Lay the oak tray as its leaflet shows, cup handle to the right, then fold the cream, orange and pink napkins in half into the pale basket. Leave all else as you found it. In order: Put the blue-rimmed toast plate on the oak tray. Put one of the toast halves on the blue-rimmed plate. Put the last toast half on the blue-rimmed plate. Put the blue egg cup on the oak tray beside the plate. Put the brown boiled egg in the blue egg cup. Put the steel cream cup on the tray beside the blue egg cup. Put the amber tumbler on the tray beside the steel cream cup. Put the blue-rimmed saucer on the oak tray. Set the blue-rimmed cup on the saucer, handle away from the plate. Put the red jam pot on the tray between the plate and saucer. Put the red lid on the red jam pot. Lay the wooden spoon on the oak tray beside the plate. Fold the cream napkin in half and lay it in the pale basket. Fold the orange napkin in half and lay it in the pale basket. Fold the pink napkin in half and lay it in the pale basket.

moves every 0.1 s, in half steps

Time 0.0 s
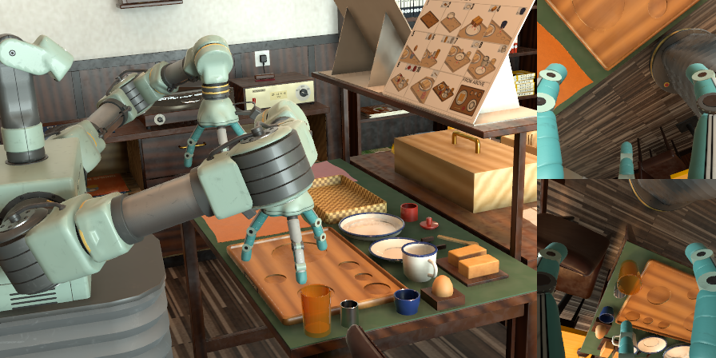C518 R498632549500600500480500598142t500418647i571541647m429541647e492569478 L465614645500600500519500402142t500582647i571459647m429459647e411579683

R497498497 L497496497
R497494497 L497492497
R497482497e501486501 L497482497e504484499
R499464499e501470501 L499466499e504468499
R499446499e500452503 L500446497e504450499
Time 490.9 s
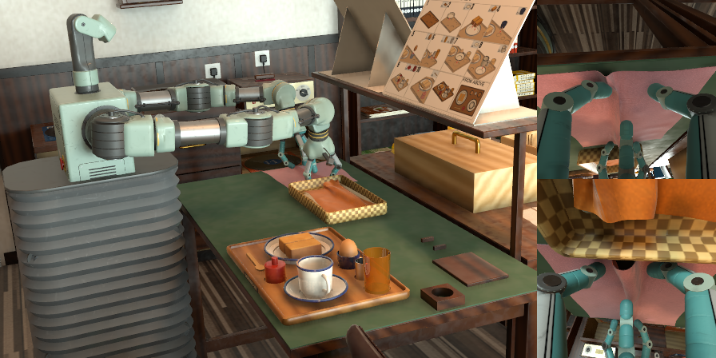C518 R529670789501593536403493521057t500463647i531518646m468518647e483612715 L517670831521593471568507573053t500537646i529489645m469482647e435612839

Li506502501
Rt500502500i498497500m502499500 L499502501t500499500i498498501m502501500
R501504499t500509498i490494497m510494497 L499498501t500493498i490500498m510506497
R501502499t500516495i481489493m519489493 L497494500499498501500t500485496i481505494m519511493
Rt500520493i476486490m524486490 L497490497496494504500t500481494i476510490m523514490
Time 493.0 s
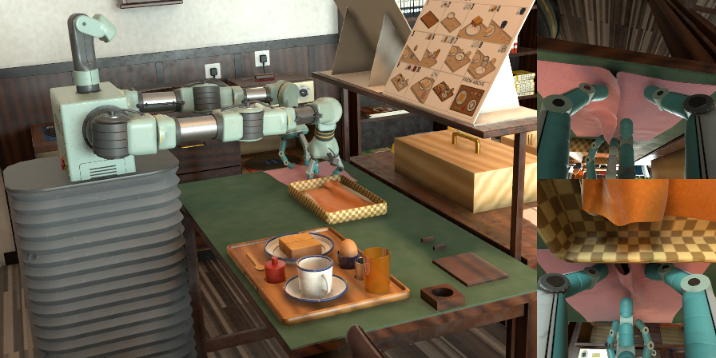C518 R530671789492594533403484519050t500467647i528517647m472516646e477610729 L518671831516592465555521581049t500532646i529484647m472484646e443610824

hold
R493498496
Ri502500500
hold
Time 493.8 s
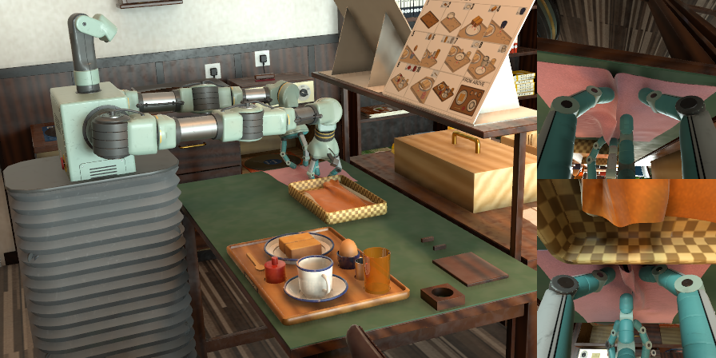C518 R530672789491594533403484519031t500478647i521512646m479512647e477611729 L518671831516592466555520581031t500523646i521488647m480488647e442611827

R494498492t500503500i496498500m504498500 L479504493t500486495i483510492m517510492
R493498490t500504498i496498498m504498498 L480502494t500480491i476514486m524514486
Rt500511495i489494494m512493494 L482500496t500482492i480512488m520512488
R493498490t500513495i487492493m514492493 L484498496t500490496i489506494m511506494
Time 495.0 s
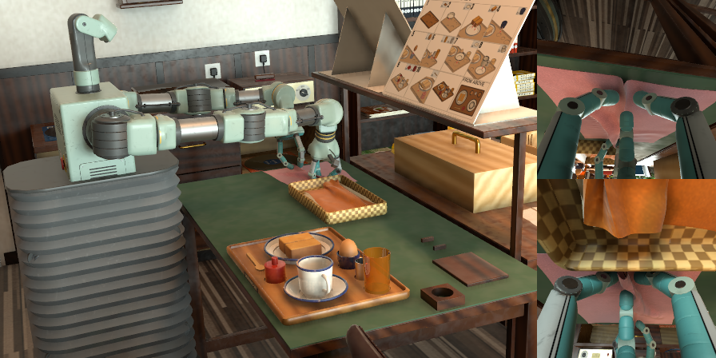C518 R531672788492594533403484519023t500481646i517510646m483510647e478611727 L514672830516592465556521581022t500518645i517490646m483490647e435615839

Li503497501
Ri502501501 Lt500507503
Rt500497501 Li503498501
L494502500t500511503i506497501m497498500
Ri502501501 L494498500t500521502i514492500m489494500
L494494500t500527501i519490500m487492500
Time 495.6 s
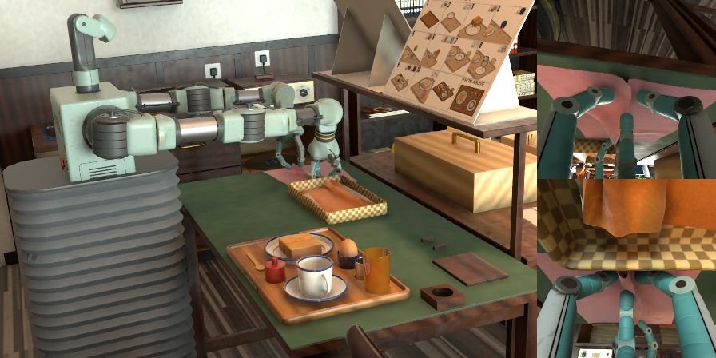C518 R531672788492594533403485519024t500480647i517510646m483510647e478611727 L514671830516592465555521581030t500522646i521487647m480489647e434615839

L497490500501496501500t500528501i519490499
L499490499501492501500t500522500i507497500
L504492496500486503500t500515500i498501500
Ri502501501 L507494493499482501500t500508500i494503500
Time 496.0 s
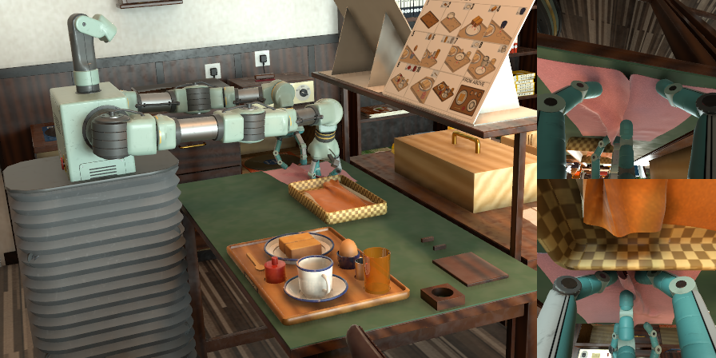C518 R531672788492594533403484519024t500480647i517510647m483510647e478611727 L515670830517592466551521583066t500548646i534480647m469482647e434614840

L510494490499478501500t500502501
L510494490499478501500t500497501
L508494489499478501500t500494501i499501500
L508494489499480501500t500491500
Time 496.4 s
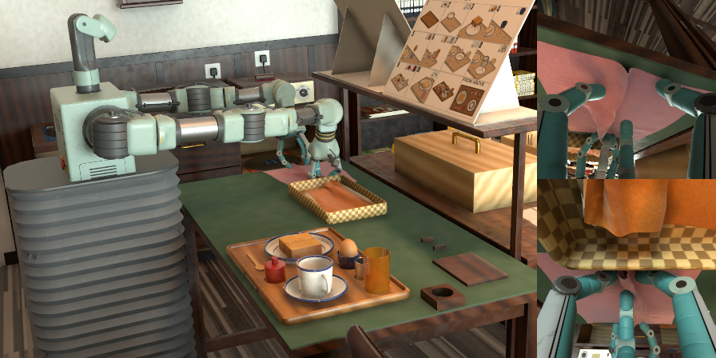C518 R531672788492594533403484519024t500480647i518510647m483510647e478611727 L517670829520592467541522589062t500546647i531482646m469482647e434614839

L506496491499482501500t500490500
L504498493499486501500t500492500
L500502494t500495500
L499504496
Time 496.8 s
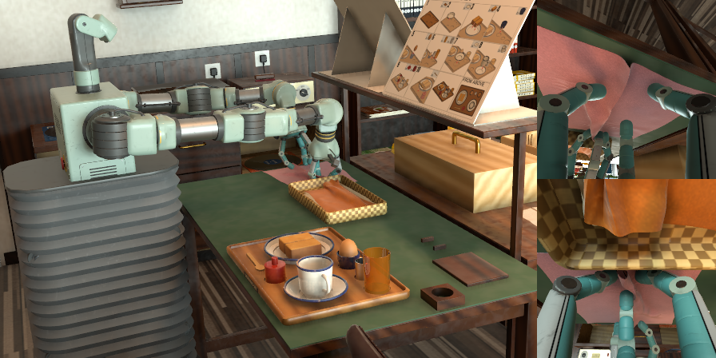C518 R531672788492594533403484519025t500479647i518510647m483510647e478611727 L518670829522592468534523591056t500537647i531482646m469482647e435614839

Ri502501501 L497504497500498500500
L497504497
Lt500499500
Ri502501500 L496504496
L496504496
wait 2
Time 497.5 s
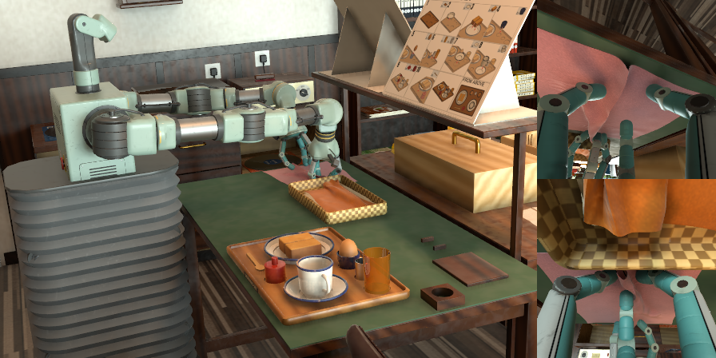C518 R531672788492594533403485519025t500479647i518511646m483510647e478611727 L519670829522592469533523592054t500535646i531482646m469482647e435615839

Lt500501500
L491504494
L489504494
Ri501500501 L487504493
L484504493
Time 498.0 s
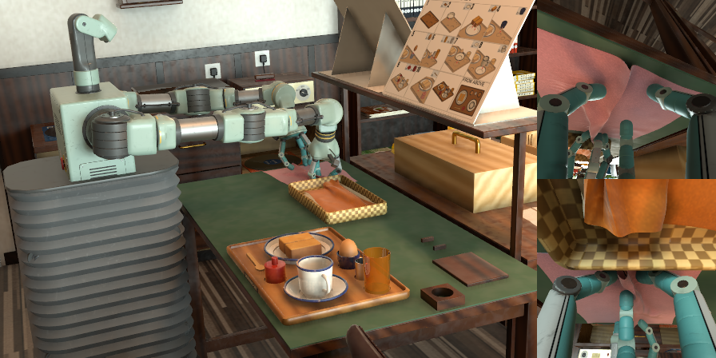C518 R531672788492594533403485519025t500479647i518511646m483510647e478611727 L518670829523592469534522591055t500536646i531482646m469482647e434615840

L482504493
L482504493
Rt500499500i501500501 L480504494
L480504494
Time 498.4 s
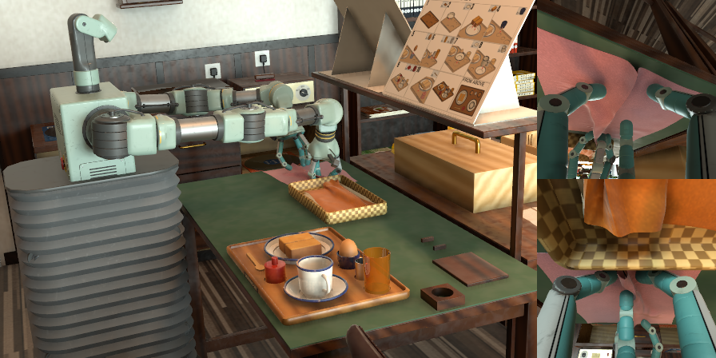C518 R531672788492594533403484519025t500479647i518511647m483510647e478611727 L516670828523592469534522591055t500536646i531482646m469482647e432616843

L480504494
L482504493t500500501
L483504494
L486504494
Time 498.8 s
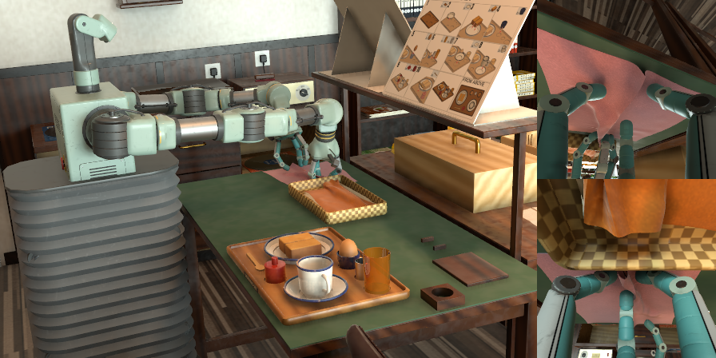C518 R531672788492594533403484519025t500479647i518511647m483510647e478611727 L514670827523592469534522591055t500536647i531482646m469482647e430617845

L486504494
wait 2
Rt500501500
L494506497
hold
Ri501499500 Lt500499500
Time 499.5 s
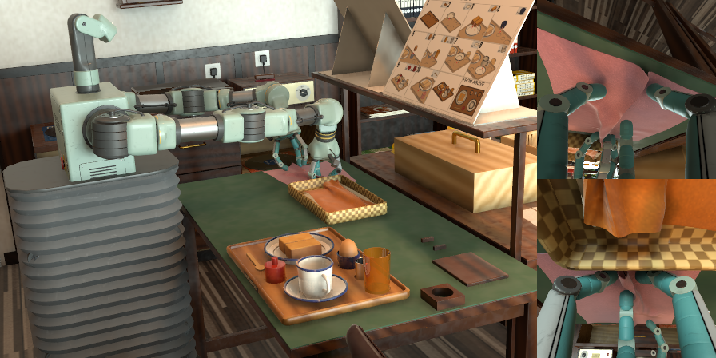C518 R531672788492594533403484519025t500480647i518510647m483510647e478611727 L513670827523592469534522591055t500536647i531482646m469482647e429617846

L494504497
L497500497
L501496499
L508494500
L516492501
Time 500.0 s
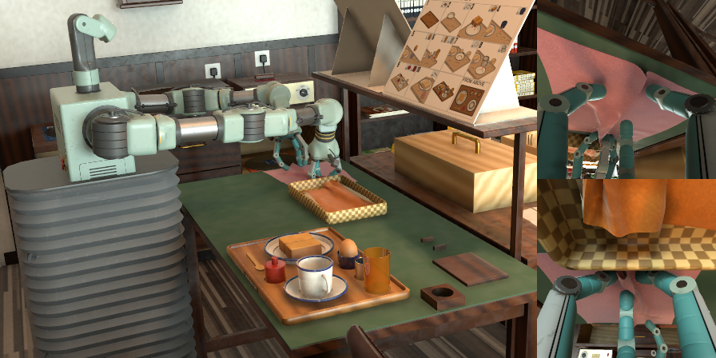C518 R531672788492594533403484519025t500480647i518510647m483510647e478611727 L514670828522592469534523591054t500535647i531482646m469482647e430617845

L518492501
L516494501t500501500
hold
hold
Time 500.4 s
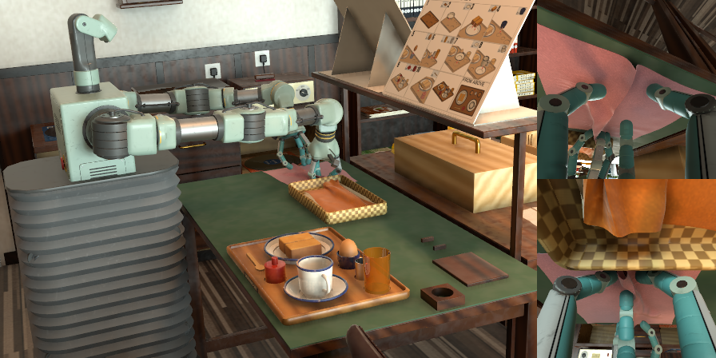C518 R531672788491594533403484519025t500480647i518510647m483510647e478611727 L517670828522592468533524591055t500536647i531482646m469482647e433615841

Rt500499500
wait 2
L499496499500498500500
L501496499499496501500
L503496500499494504500
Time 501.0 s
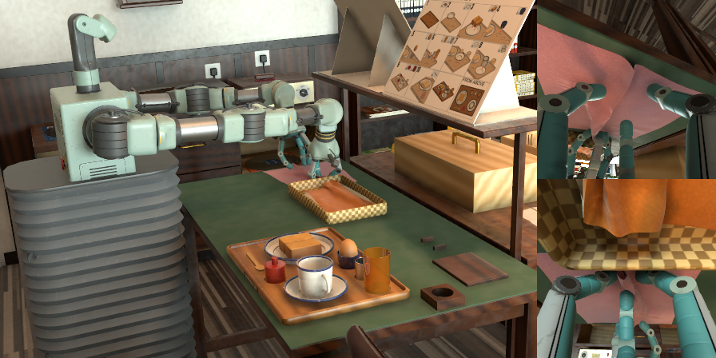C518 R531672788491594533403484519025t500479646i518510646m483510647e478611727 L518670828522592468532524592055t500536647i531482646m469482647e434615840

L504498499
L501500499497496503500
L500502500499498501500
Rt500500501 L499502499
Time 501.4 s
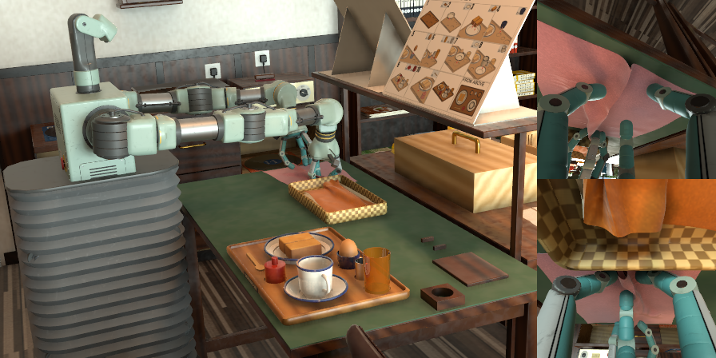C518 R531672788491594533403484519025t500479646i518510646m483510647e478611727 L519670829521592467530526592055t500535647i531482646m469482647e436614837

L497502497
L496502496
L494504497
Ri500499501
Rt500500499 Lt500501500
L496504496
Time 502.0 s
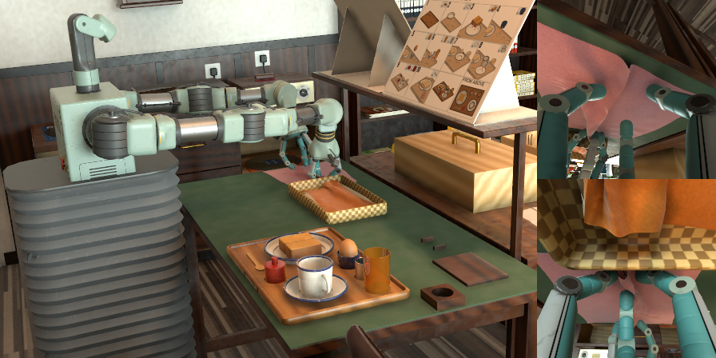C518 R531672788492594533403485519024t500480647i518510647m483510647e478611727 L519670829521592468530525592054t500535646i531482646m469482647e436614837

hold
hold
L494504494
Rt500500501i501500500 Lt500502501
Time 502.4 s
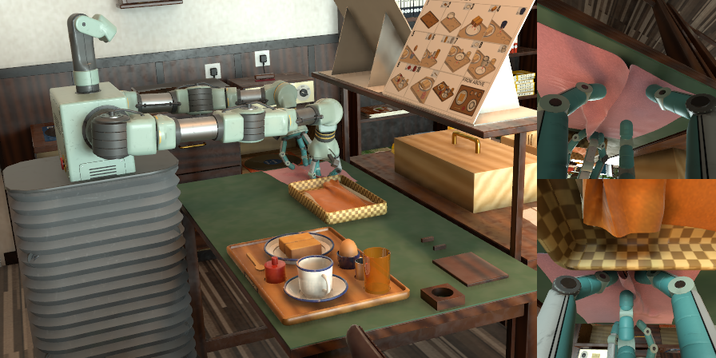C518 R531672788492594533403484519024t500480646i517510647m483510647e478611727 L519670829521592468530525592054t500535646i531482646m469482647e436614836

hold
Lt500502501
L493502496t500493501i493504501m508505500
L493496496t500489501i490506501m510506500
Rt500499500 L493494496499502501500t500492500i493504500m507504500
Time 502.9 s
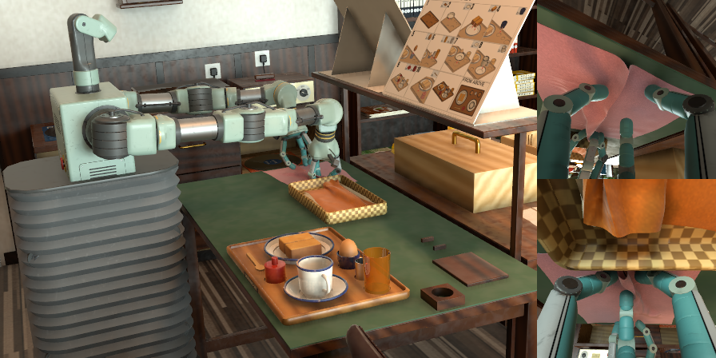C518 R531672788492594533403485519024t500480647i518510647m483510647e478611727 L519670829521592468530525592044t500530647i527485647m474485647e436614837

Ri501500500 L490490499499506499500t500495498i494504498m506504498
L489490503501512496500t500490496i488507495m512507495
Rt500499500 L483494506503516494500t500486495i483510492m518510492
L482498507504520496500t500501500i499500500m500500501
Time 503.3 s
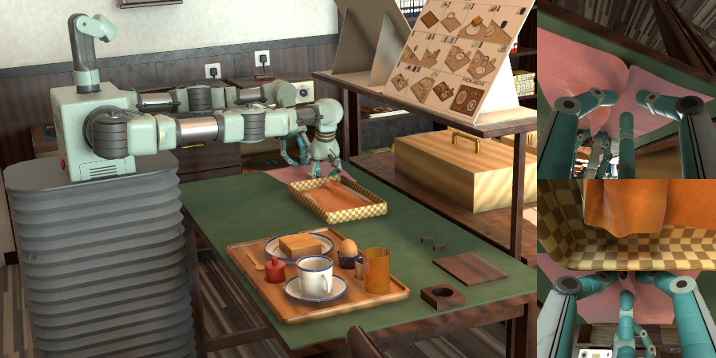C518 R531672788491594533403484519024t500480647i518510646m483510647e478611727 L518670829521592467535524591018t500518644i514492643m486492643e435614838

L480500509504520496500t500499500i498501500m502501500
Rt500499500 L482500507504520496500t500508504i509494505m490494505
L483500506503518494500
L483500506503518494500
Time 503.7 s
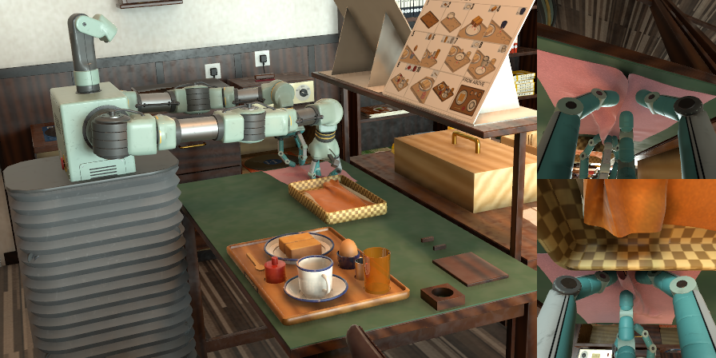C518 R531672788491594533403484519025t500480646i518510646m483510647e478611727 L515670831519592467545521587026t500522646i517490646m483490646e433614841

Rt500499500 L486500506501516496500i503499501
L487502504503514497500
L490504501
Ri501500501 L493504499
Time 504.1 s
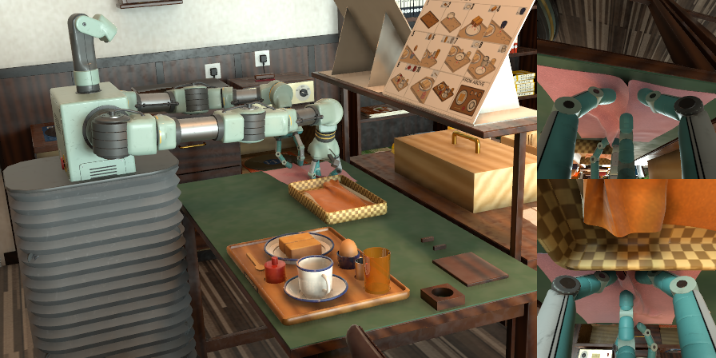C518 R531672788491594533403484519025t500479646i518510646m483510647e478611727 L514671832519592467552519583030t500524647i520489647m480488647e432615842

Rt500500501 L494504500
L496502499
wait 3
Rt500506500i496497500m505497500 L494502497t500495500i496502500m504503500
Ri495497500 L493504499
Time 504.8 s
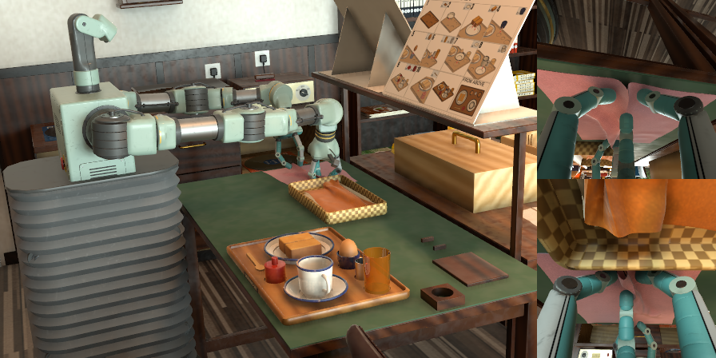C518 R531672788492594533403485519024t500480647i518510647m483510647e478611727 L514671832519593467553519583029t500523647i520489647m480488647e432615842

L493504499t500495500i496502500m504503500
R493498496t500506500i495497500m505497500 L493504499t500495500i496502500m505503500
R493498493t500506500i495497500m505497500 L492504500t500495500i496502500m505502500
Rt500506500i495497500m505497500 L492504500t500495500i496503500m505502500
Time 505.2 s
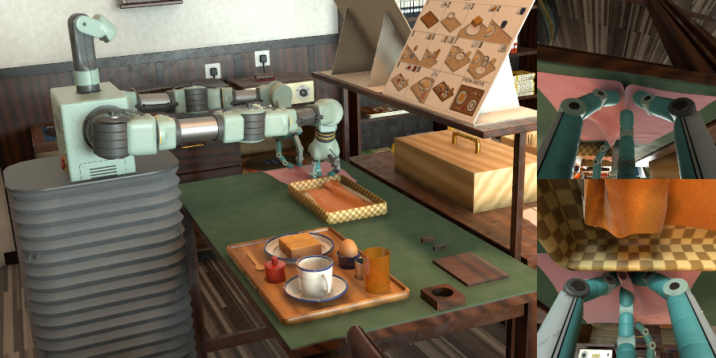C518 R531672788492594533403484519009t500488647i512507647m489506647e478611727 L514672833519593467553518583017t500516647i515491647m486492647e432615843

R494498492t500506499i495497499m505497499 L492504500t500495500i496503500m505503500
R494498492t500506500i495497500m505497500 Lt500495500i496503500m505503500
R494498492t500506499i495496499m506497499 L492504500t500495500i495503500m505503500
R494498492t500506499i495496499 Lt500495500i495503500m506503499
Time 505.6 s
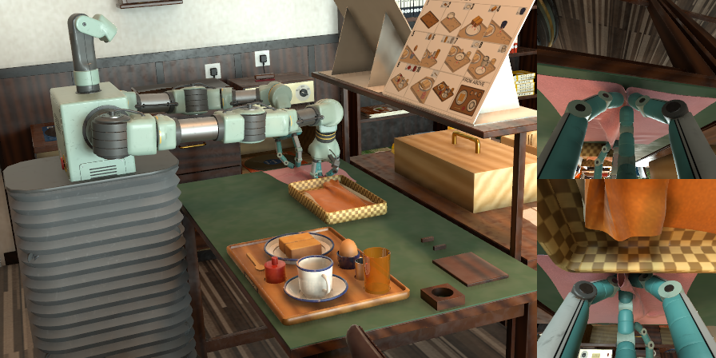C518 R531672788492594533403484519002t500493648i509506648m491503648e479611726 L513672833519593467553519583006t500510647i510494647m490494648e432615843

R494500492i499498499m508497499 Lt500495500i495503500m506503499
Rt500506497i493495496m508497496 L494502500t500495500i495503500m507504499
Rt500511494i487490492m515493491 Lt500494499i495504499
Rt500516491i481487487m520490486 Lt500493499i494505499m506504499
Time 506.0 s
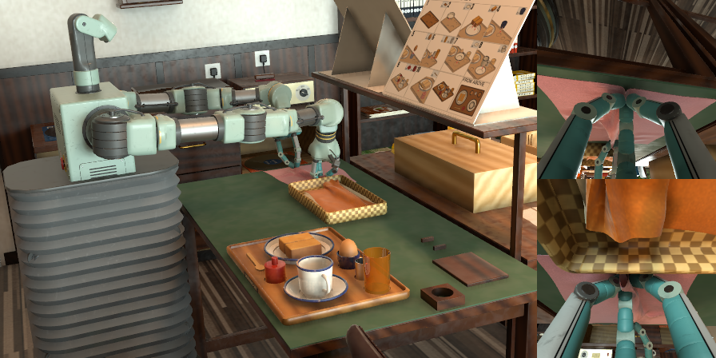C518 R531672787492594533403485519001t500494648i508507648m492502649e479611726 L513672834519592467553519583001t500508648i508495648m493496648e431615843

Ri480486487m522489485 Lt500495497i494505496m507504496
Rt500516491 Lt500489494i487509491m514508491
Ri480486487 Lt500483490i480513486m520512486
Lt500482491i479513486m520512486
Lt500483491
hold
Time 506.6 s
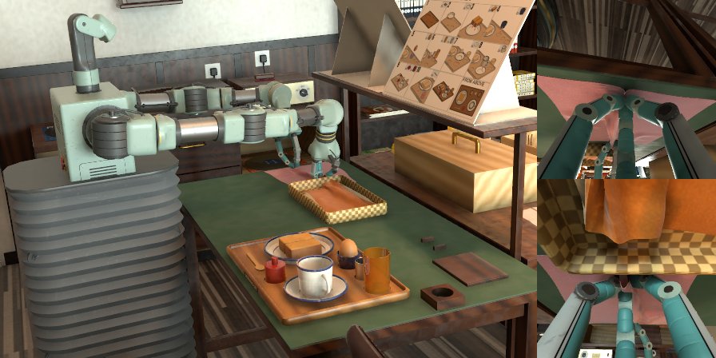C518 R531672787492594533403484519000t500495647i508507648m492502649e479611726 L513672834519592467553519583000t500506648i506494648m496497647e431615843

Li480514486
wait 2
R493496493 L496502496
R491494494 L496500496
R493492496 L496496493
R491488497 L496492493
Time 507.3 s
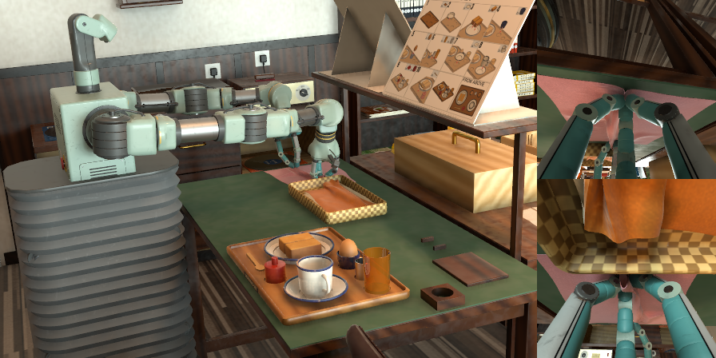C518 R531672787492594533403484519000t500495647i508507648m492502649e479611725 L513672834518593467553519583000t500506648i506494648m496497648e431615843

R490484499t500512494i485489491m517493490 L496488493
R489482497t500509496i489491494m512495493 L496484493t500485492i482513488m517511489
R486482497 L496482493t500489495i487510492m512508493
R484482496500500497500 L496480493t500490495i488509493m510507494
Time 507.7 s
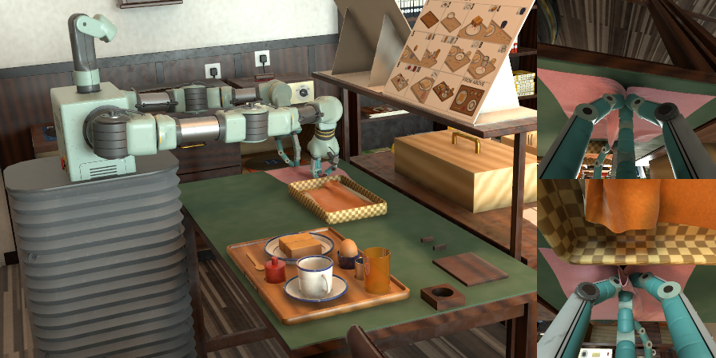C518 R530670787492594533403485520000t500494648i508507648m493502648e480610723 L513670833518593467553519583000t500507648i507494649m496497648e431614844

R484482496 L494480494503502497500
R483482494500500494500 L493478493504504496500
R482482493 L493478493506506497500
R482482493501502496500 L493480493506506497500
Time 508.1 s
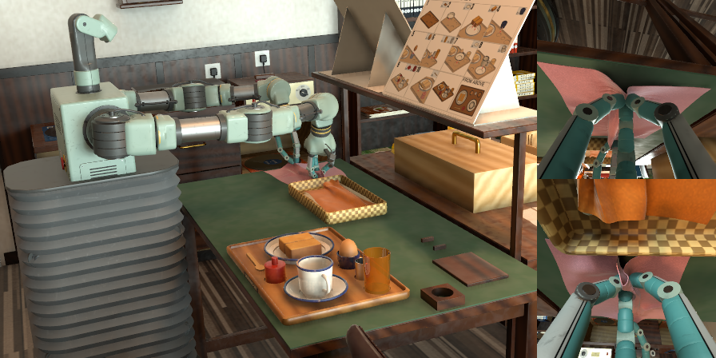C518 R528667787494594533403487519000t500494648i508507648m493502648e482609717 L513667832519593469555516582000t500507648i507494649m495497648e430613846

R484482493501502496500 L493480493506506497500
R486484494 L493482493504506496500
R487484496500500497500 L493484496
R489486497500500497500 L493486496503504497500
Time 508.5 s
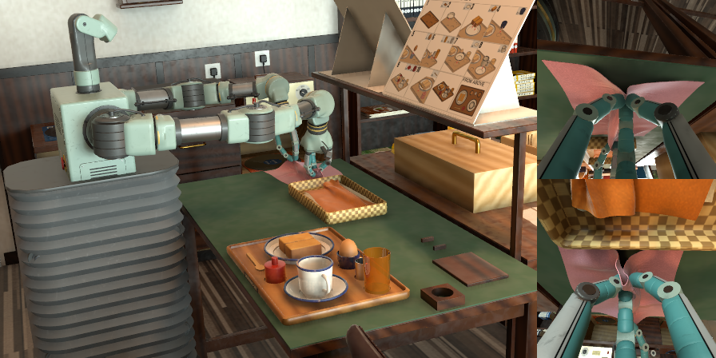C518 R527665787496594533403489520000t500494648i508507648m493502648e484608712 L512665832520593470558514581000t500507648i507494649m495497648e429612847

hold
L496492496
hold
hold
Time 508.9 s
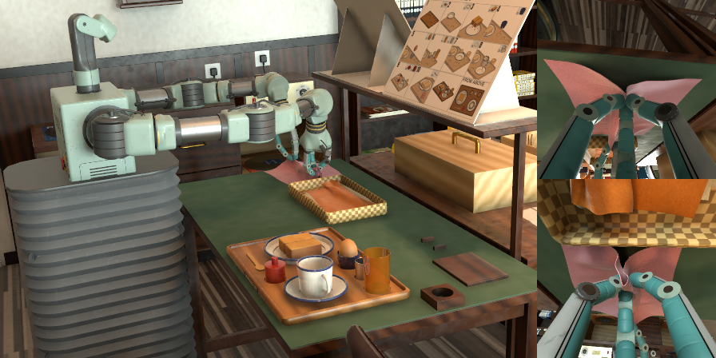C518 R526664787497594533403490520000t500494648i508507648m493502648e484607711 L512664832520593471558513580000t500507648i507494649m495497648e429611848

hold
hold
hold
hold
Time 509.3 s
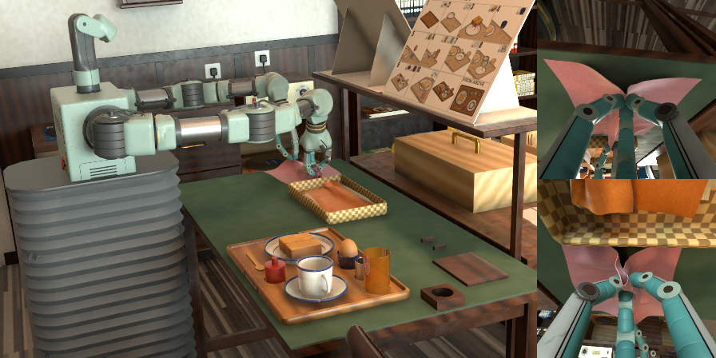C518 R526664787497594533403490520000t500494648i508507648m493502648e484607711 L512664832520593471558513580000t500507648i507494649m495497648e429611848

hold
hold
hold
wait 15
L500500497
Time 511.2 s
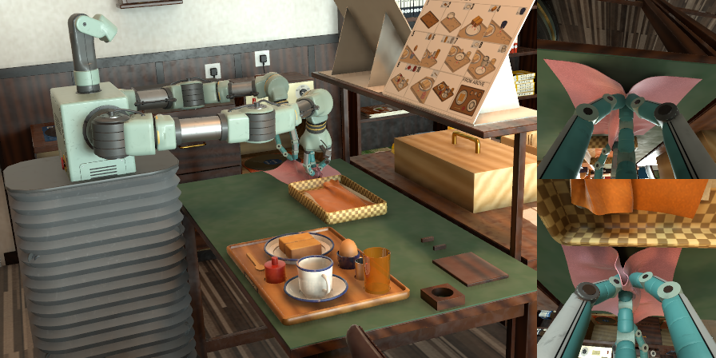C518 R526664787497594533403490520000t500494648i508507648m493502648e484607711 L512664832520593471558513580000t500507648i506494649m495497648e429611848

L501502499499500501500
L504504499
L504504499
L506504497
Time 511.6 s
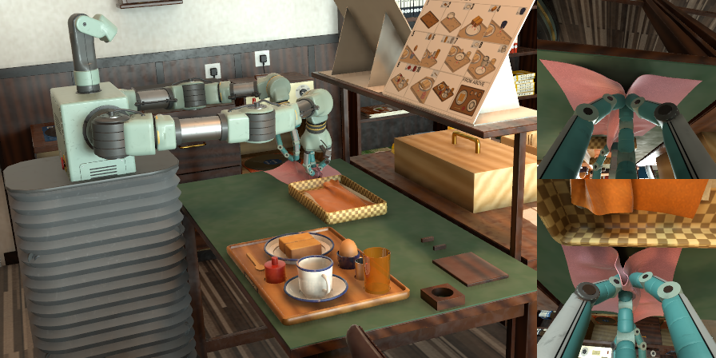C518 R526664787497594533403490520000t500494648i508507648m493502648e484607711 L513665832519593470558514580000t500507648i506494649m495497648e430611846

L504504499497500500500
L506504500
L504504499
hold
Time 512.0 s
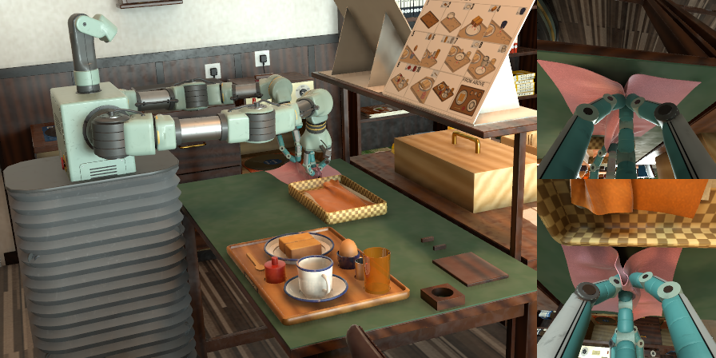C518 R526664787497594533403490520000t500494648i508507648m493502648e484607711 L514666832519593469558515580000t500507648i506495649m495497649e432612843

hold
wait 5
L497496494t500490495i489508493
L499496493t500497497i495504495m504503495
L500496492t500510499i508497498m492496498
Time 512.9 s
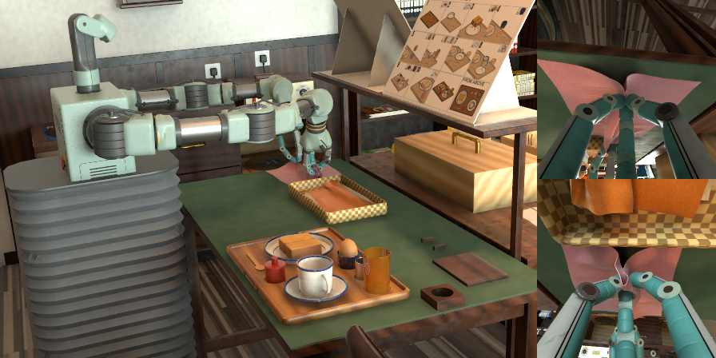C518 R526664787497594533403490520000t500494648i508507648m493502648e484607711 L515666832519593469558515580000t500507648i506494648m494496648e432612843

L500496492t500518499i516493498m484491498
L499498490t500519499i517492499m484490499
L499498490t500512499i512493500
L499500490i506497500
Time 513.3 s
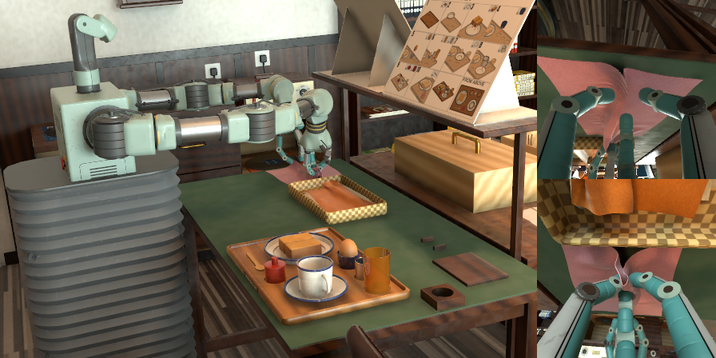C518 R526664787497594533403490520000t500494648i508507648m493502648e484607711 L515666831519593469558515580034t500526646i522487646m479487646e433612842

L499502490t500501500
L499504490
L497506492
L497506492
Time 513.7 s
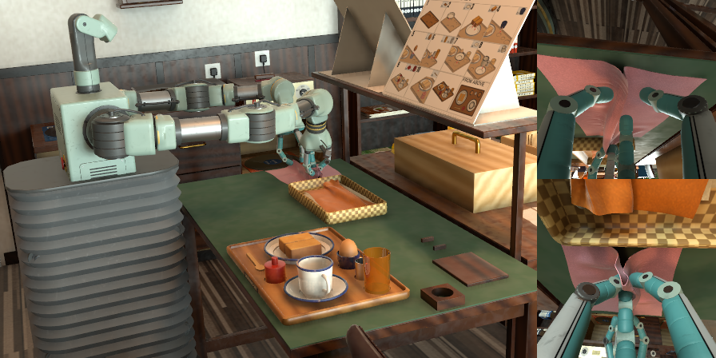C518 R526664787497594533403490520000t500494648i508507648m493502648e484607711 L516668829519593469558515580037t500527646i523487646m478487646e433612841

L497508494
L497508494
L496508496
L496506496
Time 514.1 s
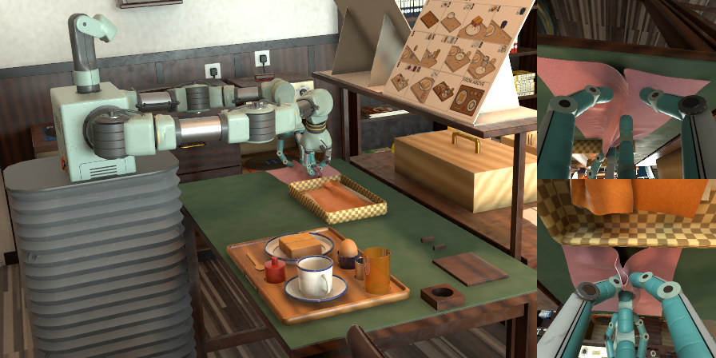C518 R526664787497594533403490520000t500494648i508507648m493502648e484607711 L516669829519593469558515580037t500527646i523487646m478487646e433613841

L494506497
hold
L496500499
hold
hold
